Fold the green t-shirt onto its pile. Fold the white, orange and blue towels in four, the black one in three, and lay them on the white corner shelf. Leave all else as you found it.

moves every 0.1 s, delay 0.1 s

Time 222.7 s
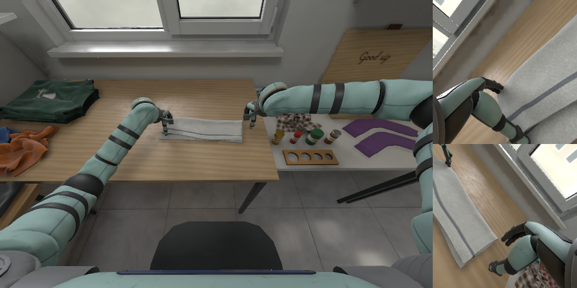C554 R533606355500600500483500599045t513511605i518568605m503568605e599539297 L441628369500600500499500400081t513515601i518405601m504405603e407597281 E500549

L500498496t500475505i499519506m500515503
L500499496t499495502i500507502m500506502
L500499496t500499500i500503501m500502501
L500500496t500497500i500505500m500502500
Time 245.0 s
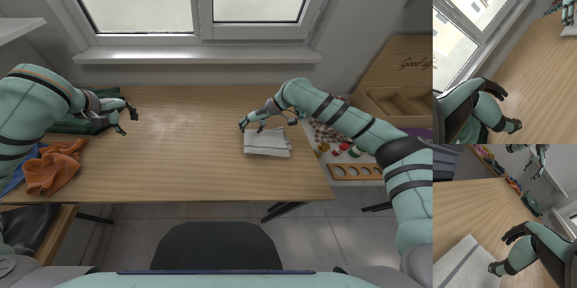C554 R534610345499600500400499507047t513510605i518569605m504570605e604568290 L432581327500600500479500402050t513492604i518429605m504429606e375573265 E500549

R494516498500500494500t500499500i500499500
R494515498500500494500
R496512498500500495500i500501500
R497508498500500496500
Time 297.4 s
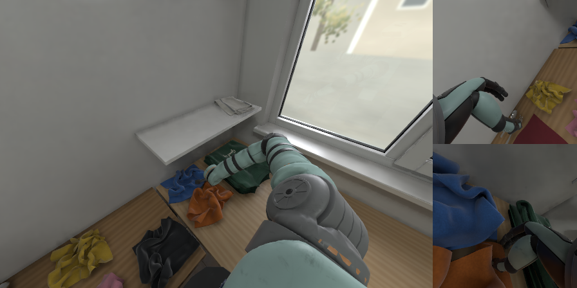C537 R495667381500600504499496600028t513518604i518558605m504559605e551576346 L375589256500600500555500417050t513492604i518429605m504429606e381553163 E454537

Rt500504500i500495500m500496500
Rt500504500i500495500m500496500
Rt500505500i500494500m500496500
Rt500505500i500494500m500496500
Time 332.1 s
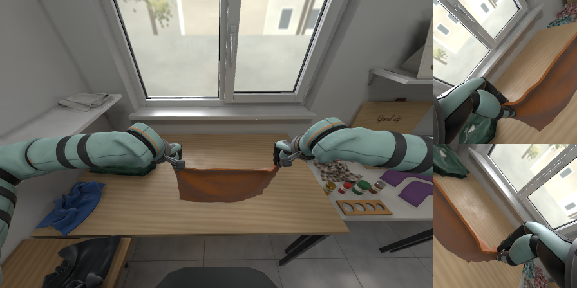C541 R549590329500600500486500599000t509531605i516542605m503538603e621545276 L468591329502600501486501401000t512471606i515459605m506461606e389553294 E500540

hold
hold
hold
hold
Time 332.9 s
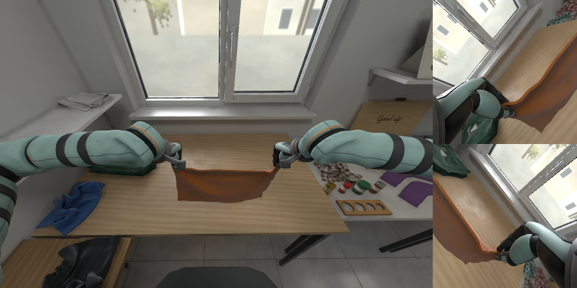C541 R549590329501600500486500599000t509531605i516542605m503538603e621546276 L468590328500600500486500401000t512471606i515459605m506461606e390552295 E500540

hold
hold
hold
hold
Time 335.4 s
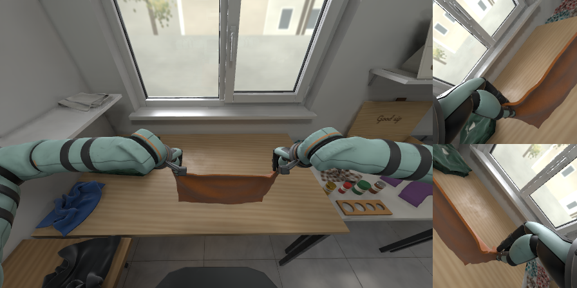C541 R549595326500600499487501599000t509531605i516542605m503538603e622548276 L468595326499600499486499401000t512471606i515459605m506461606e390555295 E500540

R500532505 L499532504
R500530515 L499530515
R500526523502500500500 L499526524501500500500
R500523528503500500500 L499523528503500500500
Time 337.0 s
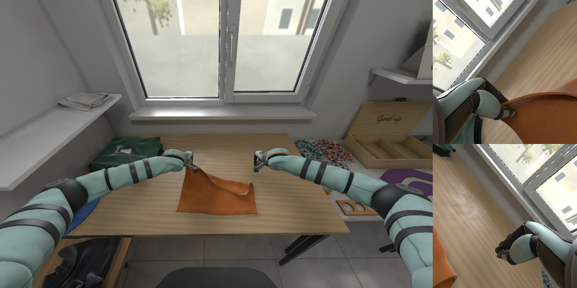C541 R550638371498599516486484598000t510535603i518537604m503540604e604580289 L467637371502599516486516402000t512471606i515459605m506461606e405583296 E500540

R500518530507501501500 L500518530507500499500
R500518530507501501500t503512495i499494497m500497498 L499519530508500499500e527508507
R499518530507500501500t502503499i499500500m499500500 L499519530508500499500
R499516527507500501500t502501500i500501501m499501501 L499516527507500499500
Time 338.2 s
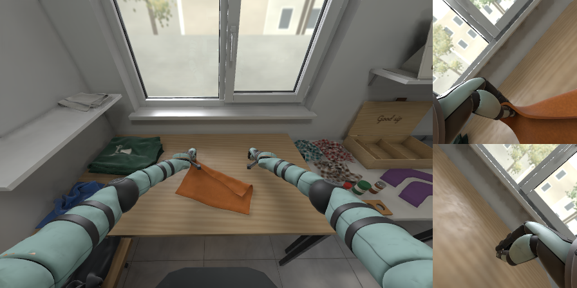C541 R550656398496594534487466593000t511534603i519541605m504541605e575590298 L468655398505594534487534407000t512471606i515459605m506461606e433590301 E500540

hold
Rt502503500i499498499
R499497498
hold
hold
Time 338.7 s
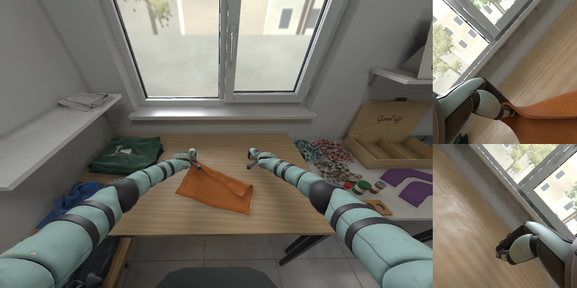C541 R550655398496594534487466593000t511534604i518541605m504541605e575590298 L468655398505594534487534407000t512471606i515459605m506461606e433590301 E500540

hold
R499494493499500500500t501500499i500501500m500501500
R498490488498500500500t501490500i501512502m500511501
R497488483497500499500t501480501i502522502m500524502
R495485479497501499500t501478501i500523500m500524500
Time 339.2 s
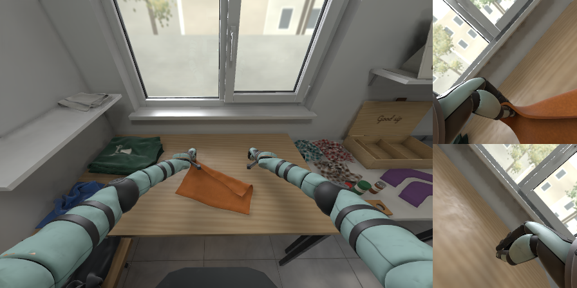C541 R549653396496594533487467594000t512532604i518544605m504544605e580590297 L468655398505594534487534407000t512471606i515459605m506461606e433590301 E500540

R493484474496501500500i499517499m500515499
R492485470495500500500m500507499e523495492
R490490468494500499500e518496493
R488495467494501499500m500501500e513500492
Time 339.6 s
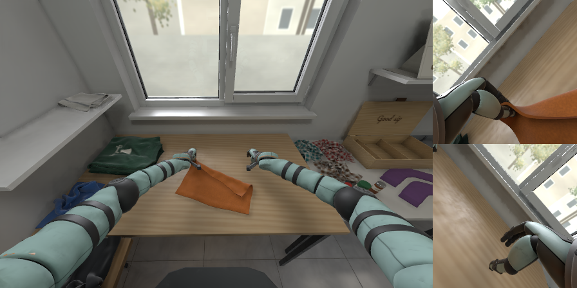C541 R546647385497596527488473595043t513512605i518567606m504567605e591589292 L467655398505594534487534407000t512471606i515459605m506461606e433590301 E500540

R487497468495501500500
R485499468495501500500
R485500468494501499500
R484501469494501499500
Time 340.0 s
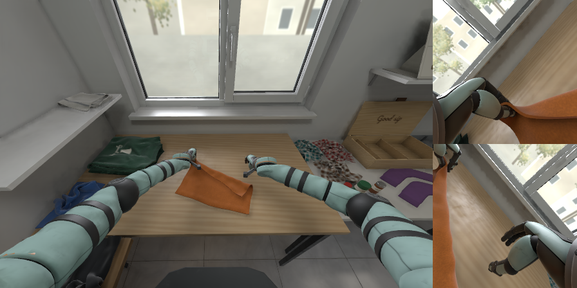C541 R541646371498598520490480597045t513510605i518568606m504568605e596591288 L468655398505594534487534407000t512471606i515459605m506461606e433590301 E500540

R484501469494501500500
R485502469494501500500e500505496
R488508470495501499500e499507495
R490514472496501499500e497510493
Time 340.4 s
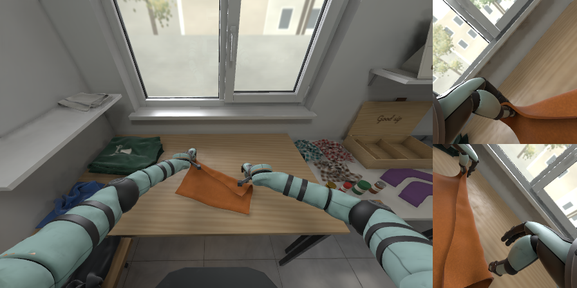C541 R534647357499599512491488599045t513510605i518568606m504568605e596594285 L468655398505594534487534407000t512471606i515459605m506461606e433590301 E500540

R492517477497500500500
R495517483497500500500
R496515487
R497511491499500500500
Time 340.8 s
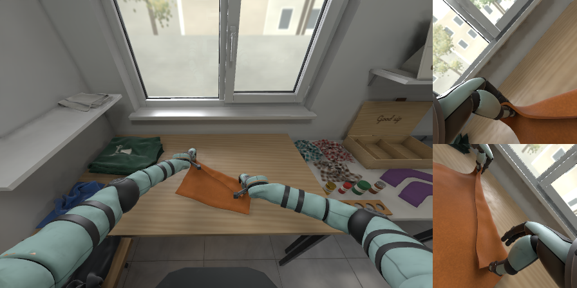C541 R531655347500600507492493599045t513510605i518568606m504568605e595598282 L467655398505594534487534407000t512471606i515459605m506461606e433590301 E500540

R499505495
hold
hold
hold
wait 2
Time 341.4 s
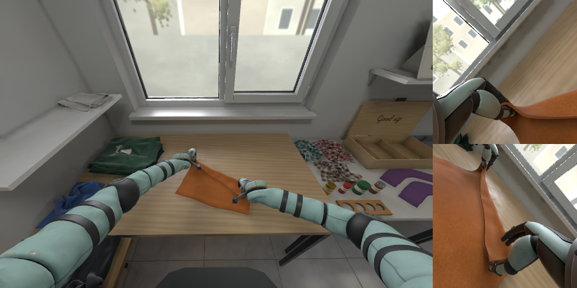C541 R530658345500600506492494600045t513510605i518568606m504568605e595600280 L468655398505594534487534407000t512471606i515459605m506461606e433590301 E500540

R500499500
hold
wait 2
R499501499
R500503500
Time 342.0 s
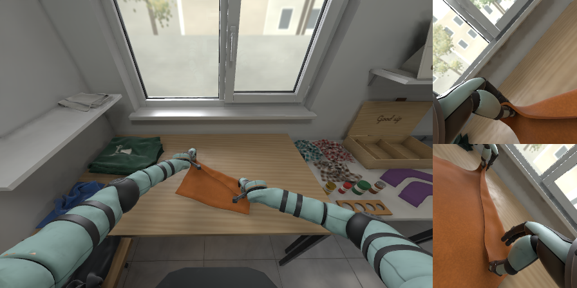C541 R530659345500600506492494600045t513510605i518568606m504568605e595600281 L468655398505594534487534407000t512471606i515459605m506461606e433590301 E500540

R500505500
R500508500
R500509500
R500508500
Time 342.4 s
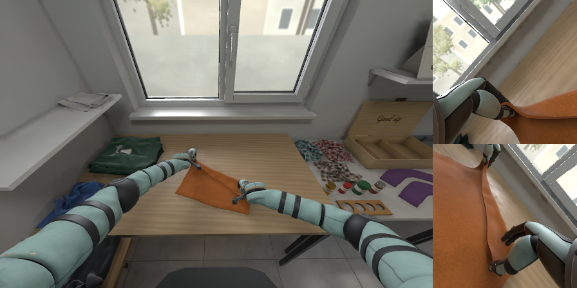C541 R530662346500600506492494600045t513510605i518568606m504568605e594601280 L468655398505594534487534407000t512471606i515459605m506461606e433590301 E500540

R500506499
R499503499
R499501499
hold
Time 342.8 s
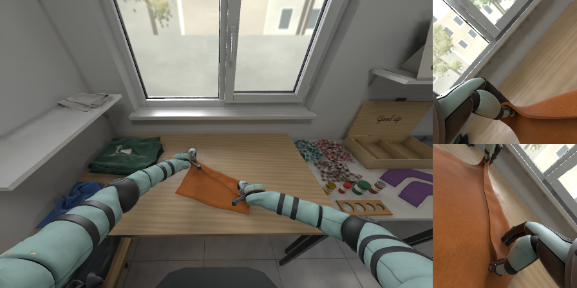C541 R530665346500600506492494600045t513510605i518568606m504568605e592603280 L468655398505594534487534407000t512471606i515459605m506461606e433590301 E500540

hold
R500499500t500503500i500497500m500497500
R500499501t500505500i500495500m500495500
R499499502m500495500
Rt500505500i500494500m500495500
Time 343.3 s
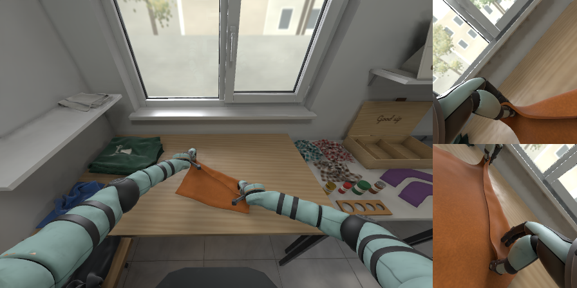C541 R530665347500600506492494600040t513513605i518565606m504565605e592602280 L468655398505594534487534407000t512471606i515459605m506461606e433590301 E500540

R500499501t500505500i500494500m500495500
R500499502t500505500i500494500m500495500
R500499502t500505500i500493500m500495500
R500499501t500505500i500493500m500495500
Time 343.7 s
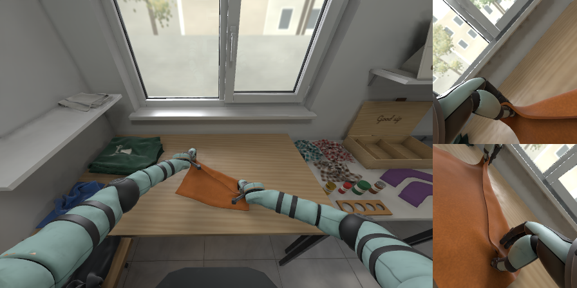C541 R530665348500600506492494600029t513518605i518559606m504559605e592602281 L468655398505594534487534407000t512471606i515459605m506461606e433590301 E500540

R500499501t500506500i500493500m500495500
R500499502t500506499i500492499m500495500
R500499502t500506499i500492499m500495500
R500498501t500505500i499492499m500495500
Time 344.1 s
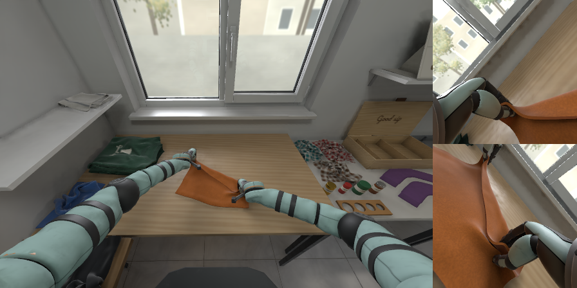C541 R530665349500600506492494600016t513524605i518552606m504553605e591602281 L468655398505594534487534407000t512471606i515459605m506461606e433590301 E500540

R500498501i499493500m500495500
R500498501t500504500i500493500m500495500
R499498501t500506500i500493499m500495500
R499498502t500507500i500492498m500494500
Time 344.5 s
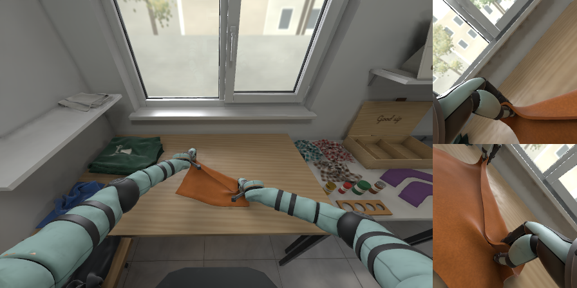C541 R530665350500600506492494600008t513527605i518546606m504548606e591602282 L468655398505594534487534407000t512471606i515459605m506461606e433590301 E500540

R500498502m500494499
R500498501t500504499i500496499m500493499
Rm500492499
R499499500t500511497i499495498m500497498
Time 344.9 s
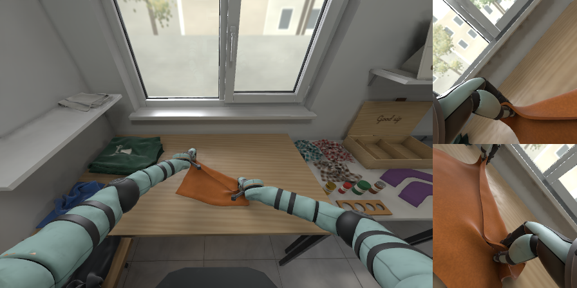C541 R530665351500600506492494600005t513526606i519543606m503544607e591601282 L468655398505594534487534407000t512471606i515459605m506461606e433590302 E500540

Rt500519495i498491497m501496497
Rt501525492i498488495m501494496
Rt502527491i498486494m501492496
hold
hold
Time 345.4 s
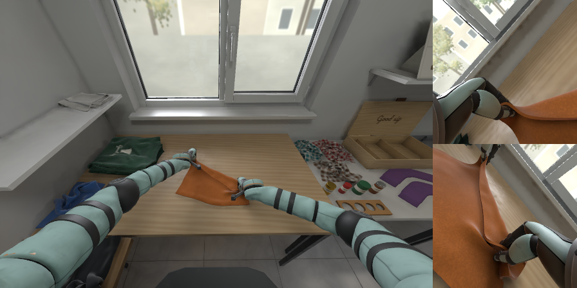C541 R530665351500600506492494600003t513528606i518542606m504545607e590601283 L468655398505594534487534407000t512471606i515459605m506461606e433590302 E500540

R500498499t501526490
R500491498501498500500
R500484496503497500500e509493502
R501481495503497500500
R501482495503497500500
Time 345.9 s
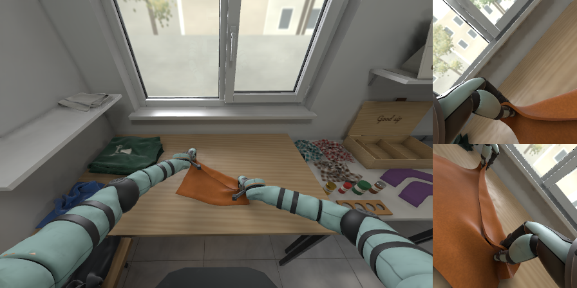C541 R530660350499600508489492599003t513528606i518542606m504545607e593600282 L468655398505594534487534407000t512471606i515459605m506461606e433590301 E500540

R500489496
R500496498
R500498499500499500500
hold
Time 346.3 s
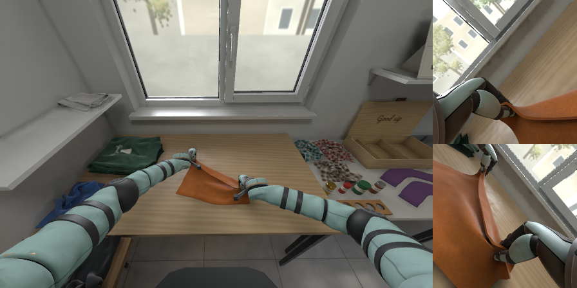C541 R530656349499599510487490599003t514528606i518542606m504545607e595598282 L468655398505594534487534407000t512471606i515459605m506461606e433590301 E500540

hold
hold
R500498499t501522492i498489495m499494496
R500497499t500507497i499502500m499505499
R500496499t499490498i500520501m500515499
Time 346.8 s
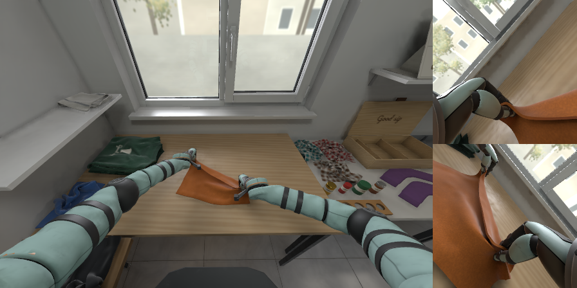C541 R530656349499599510486490599003t513528606i517543606m503545606e595598282 L468655398505594534487534407000t512471606i515459605m506461606e433590301 E500540

R500496499t500484499i500519500m500519500
R499496499t500482499i500522498m500517499
R499496499t500490499i500511498
R500496499i500505499
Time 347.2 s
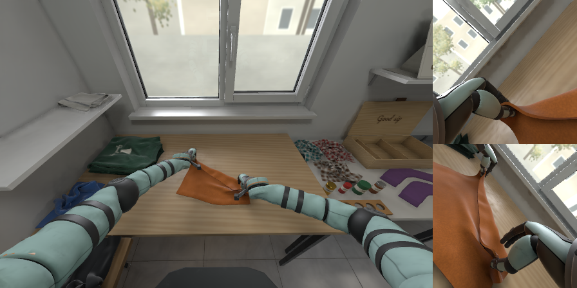C541 R530655349499599510486490598039t513513605i517565605m503565605e596598282 L467655398505594534487534407000t512471606i515459605m506461606e433590301 E500540

R501495499m500501500 L500497498
R503492497500501501500 L500493497
R507489495499501502500 L500489495499500500500
R512484494499501503500 L500483493498500500500
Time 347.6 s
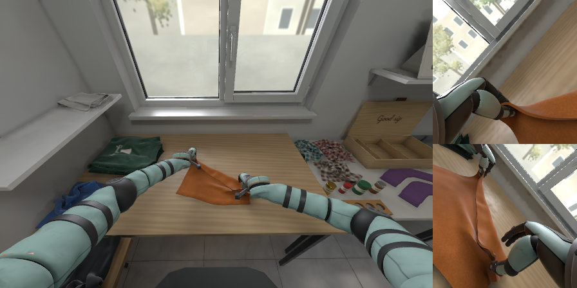C541 R531653349498599510487490599043t513512604i517567605m503567605e597597282 L468654398504594534487534407000t512471606i515459605m506461606e432590301 E500540

R516479493499501504500 L500478492498500500500
R519475491498501505500 L501473489497500500500e479485503
R521473490497501506500 L501469487496500501500
R522473491497501507500 L501467485495500501500
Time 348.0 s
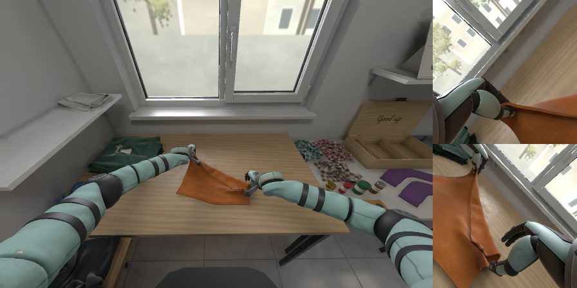C541 R539644345491599508489491599043t513512604i517567605m503567605e605592279 L468644394504595530487530405000t512471606i515459605m506461606e422586302 E500540

R521477492497501508500 L502466484496501500500
R519480493498501509500 L502465484496501500500
R518481494498500509500 L501465484497500500500
R518483495498500509500e518477488 L501466483497500500500
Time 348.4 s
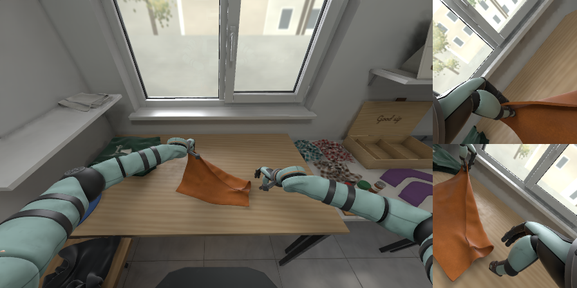C541 R547634342479598505492493599043t513512604i517567605m503567605e616583272 L469630387503597524487525404000t512471606i515459605m506461606e413579302 E500540

R517484495498500510500 L502466482497500500500e487480502
R516485495498500509500 L502466482497500500500
R515487495498500509500 L501466482497500500500
R514487496499500509500 L501466482497500501500
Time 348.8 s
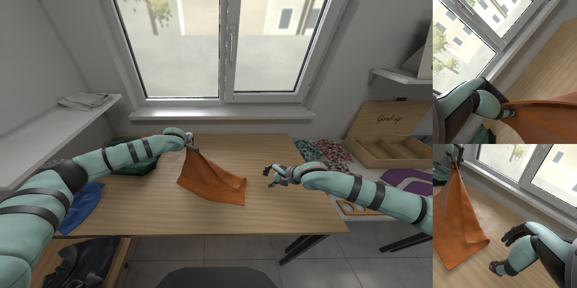C541 R555627340465594502492495600043t513512604i517567605m503567605e624573266 L469615379503598521486521403000t512471606i515460605m506461606e406571302 E500540

R512487496499500509500 L502465482497500501500
R510488496498500509500 L502466482497500500500
R509489497498500509500 L501466482497500500500
R507489498499500509500 L501466482497500500500
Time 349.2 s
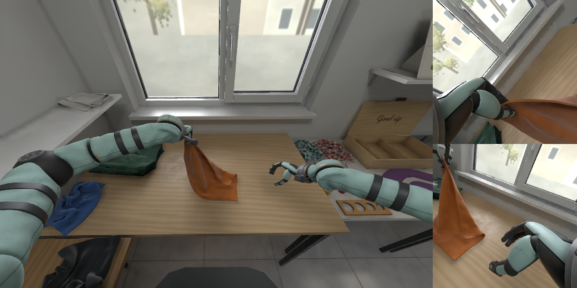C541 R560622339452588500493496600043t513512604i517567605m503567605e628565261 L470600372502598517486517403000t512471606i515460605m506461606e402564302 E500540

R504490498499500509500 L501465483497500500500
R502490498498500509500 L502465483
R501490499499500510500 L502465483498500500500
R501491499499500510500 L501465484
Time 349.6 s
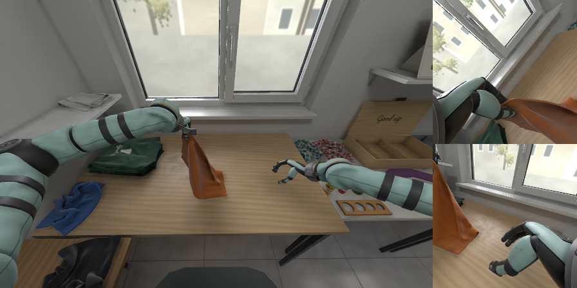C541 R561618339440580498493497600043t513512604i517567605m503567605e629560259 L471586364502599514486515402000t512471606i515460605m506461606e400555302 E500540

R500491499499501510500 L502465484498500500500
R500491499499501510500 L502465484
R500491499499500510500 L501464484498499500500
R499492499499500510500 L501464484
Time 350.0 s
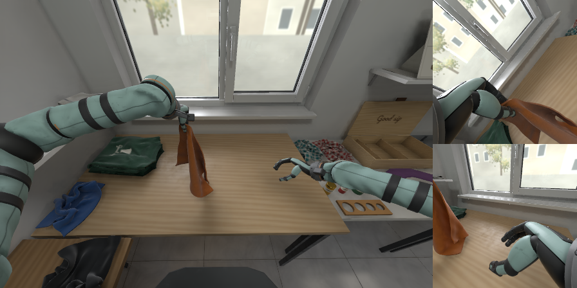C541 R562614339429570498495498600043t513512604i517567605m503567605e630561257 L472571357502599512486513402000t512471606i515460605m506461606e399545301 E500540

R500492499499500510500 L501465484499500500500
R500493499499500510500 L501465485498500500500
R500493498499500510500 L501465485
R499494498499500509500 L501469486
